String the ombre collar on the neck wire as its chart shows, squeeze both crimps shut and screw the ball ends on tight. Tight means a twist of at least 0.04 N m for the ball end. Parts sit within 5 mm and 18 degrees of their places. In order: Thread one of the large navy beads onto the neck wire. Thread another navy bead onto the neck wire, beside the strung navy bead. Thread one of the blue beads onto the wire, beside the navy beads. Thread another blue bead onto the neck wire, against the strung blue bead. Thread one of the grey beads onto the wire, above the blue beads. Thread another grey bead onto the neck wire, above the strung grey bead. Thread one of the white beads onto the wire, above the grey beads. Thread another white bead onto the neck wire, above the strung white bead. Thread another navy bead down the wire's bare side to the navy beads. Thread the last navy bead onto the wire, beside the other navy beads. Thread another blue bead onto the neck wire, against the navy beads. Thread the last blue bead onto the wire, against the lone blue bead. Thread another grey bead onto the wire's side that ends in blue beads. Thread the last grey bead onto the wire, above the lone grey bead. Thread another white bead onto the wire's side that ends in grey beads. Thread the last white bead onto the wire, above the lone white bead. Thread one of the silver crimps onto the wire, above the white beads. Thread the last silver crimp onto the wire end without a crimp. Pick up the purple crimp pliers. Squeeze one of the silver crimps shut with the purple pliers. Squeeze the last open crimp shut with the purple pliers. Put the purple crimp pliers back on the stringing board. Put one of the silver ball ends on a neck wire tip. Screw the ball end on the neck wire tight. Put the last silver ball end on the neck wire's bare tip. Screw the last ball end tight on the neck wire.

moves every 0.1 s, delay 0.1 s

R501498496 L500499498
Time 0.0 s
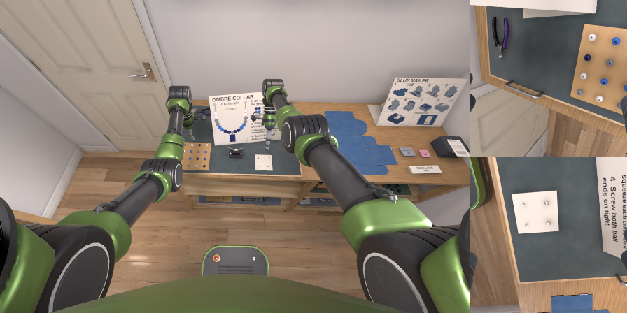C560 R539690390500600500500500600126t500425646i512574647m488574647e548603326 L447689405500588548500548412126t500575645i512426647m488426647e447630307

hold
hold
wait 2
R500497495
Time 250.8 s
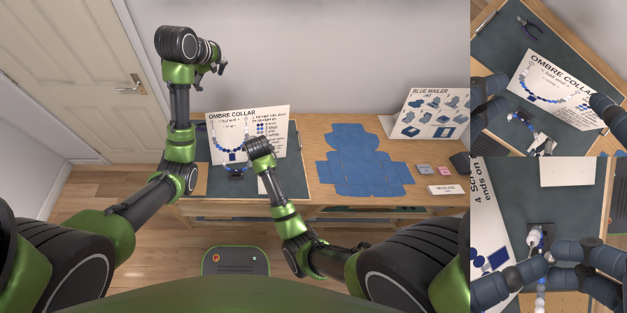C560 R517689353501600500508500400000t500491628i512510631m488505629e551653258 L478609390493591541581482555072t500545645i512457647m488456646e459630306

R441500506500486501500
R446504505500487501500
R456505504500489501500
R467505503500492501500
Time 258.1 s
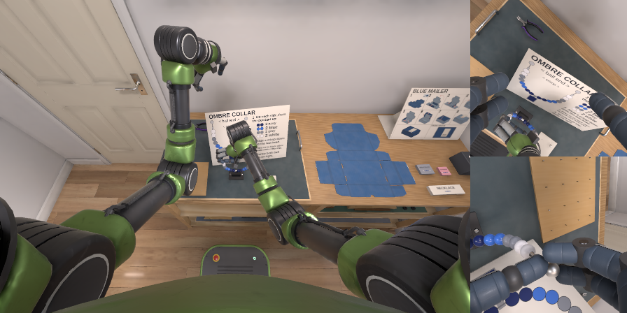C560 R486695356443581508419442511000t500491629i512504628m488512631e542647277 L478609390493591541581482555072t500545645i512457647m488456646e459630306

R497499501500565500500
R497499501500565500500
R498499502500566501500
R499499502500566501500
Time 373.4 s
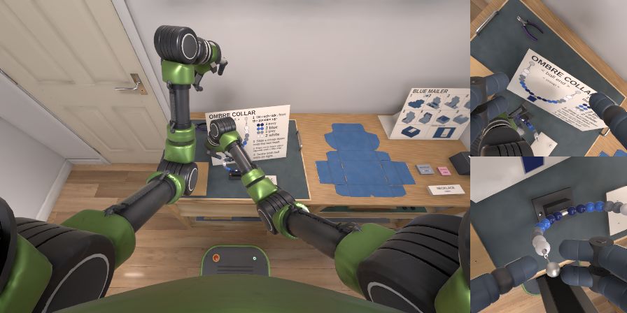C560 R488695359526596495595473482016t500483629i512517631m488516630e534642284 L479609390493591541581482555072t500545645i512457647m488456646e459630306

Rt500499500
R500495499
R498491499
R496483500
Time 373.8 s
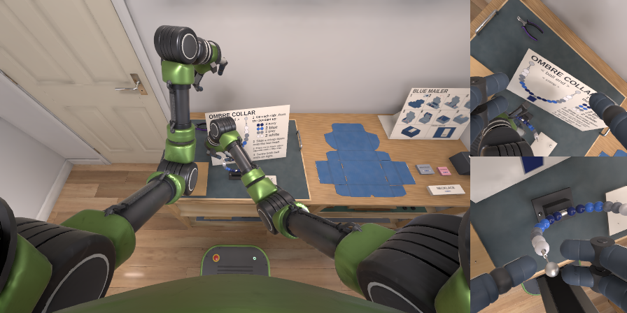C560 R488695359526596495595473482018t500482629i512518631m488517631e534642284 L479609390493591541581482555072t500545645i512457647m488456646e459630306

R496477501501499499500
R504478509505493498500
R516483518510485497500
R528484528516476495500
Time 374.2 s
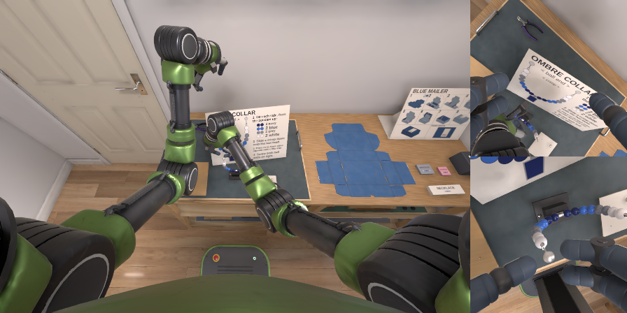C560 R488688362528596500595473486018t500482629i512518631m488517631e533641285 L479609390493591541581482555072t500545645i512457647m488456646e459630306

R535481535520468493500
R538475541524460490500
R538471543527455486500
R534467541528452483500
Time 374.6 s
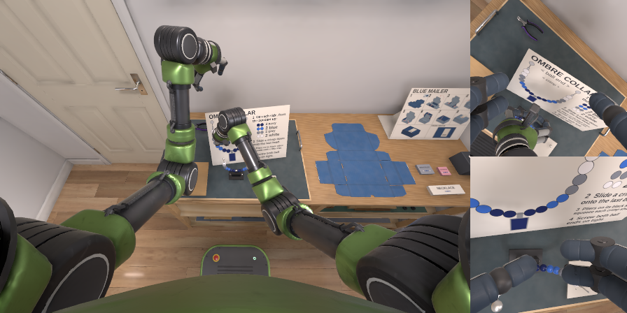C560 R500680376528589537591464518018t500482629i512518631m488517631e537643283 L479609390493591541581482555072t500545645i512457647m488456646e459630306

R528466536528451481500
R522467528526450479500
R516470520525450477500
R511473512523450476500
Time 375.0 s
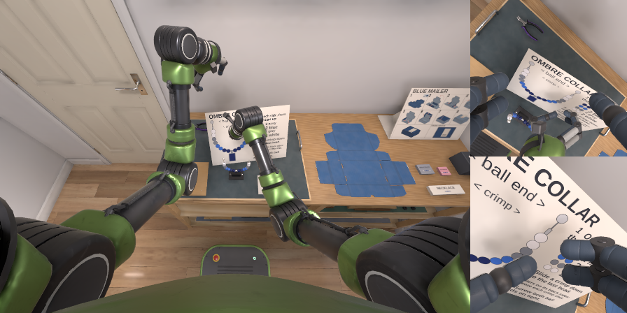C560 R509668390510564576557434548018t500482629i512518631m488517631e543646279 L479609390493591541581482555072t500545645i512457647m488456646e459630306

R507478504522451474500
R504484496520451472500
R502491490519451470500
R501500483516452469500
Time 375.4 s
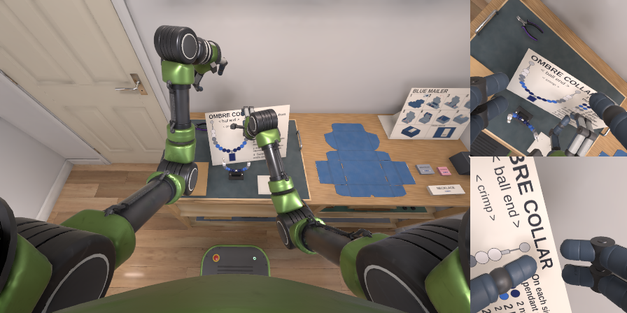C560 R511660392475544586500411545018t500482629i512518631m488517631e548649274 L478609390493591541581482555072t500545645i512457647m488456646e459630306

R502507478515452468500
R505516473512452466500
R509523470511453465500
R514530467508454464500
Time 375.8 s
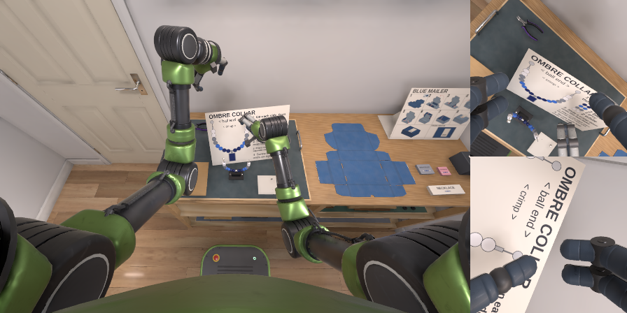C560 R512664384444546569446417511018t500482629i512518631m488517631e552651268 L479609390493591541581482555072t500545645i512457647m488456646e459630306

R519537465506454462500
R525543465504454461500
R531548465502455461500
R537550467500457461500
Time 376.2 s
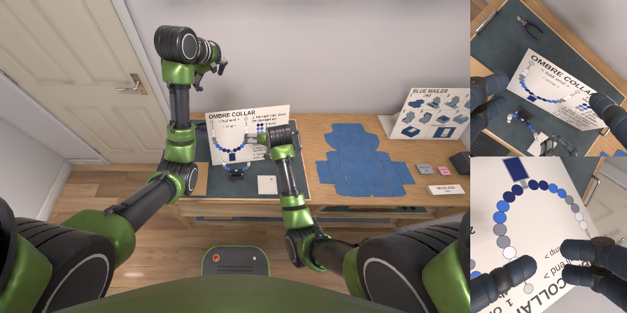C560 R519678371440570538420451465018t500482629i512518631m488517631e554652262 L478609390493591541581482555072t500545645i512457647m488456646e459630306

R540552468499459462500
R543553471498461463500
R543554474497463465500
R541556477496467468500
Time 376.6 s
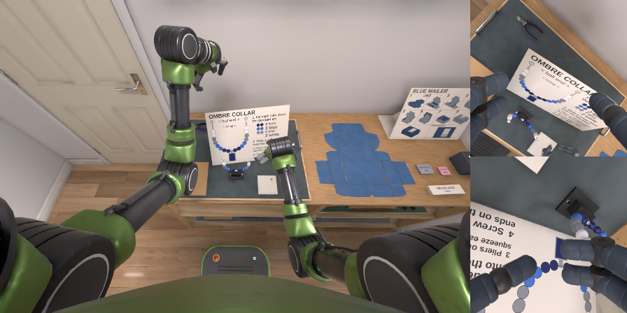C560 R535698360466593512434486426018t500482629i512518631m488517631e556654256 L478609390493591541581482555072t500545645i512457647m488456646e459630306

R536556480496471473500
R527553483497478480500
R517547486498485486500
R509537489499492492500
